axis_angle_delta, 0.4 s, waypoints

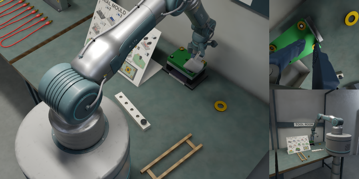R 686 30 125, 1 1 -100, -76 -65 -1, 28. Base. Camera -178 -449 1156, 43 44 -79, 71 -70 0

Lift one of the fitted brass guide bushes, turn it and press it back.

position: -0.1 0.0 -2.4; rotation: -0.90 0.41 0.17 0.8
base: 0.0 0.0 0.0
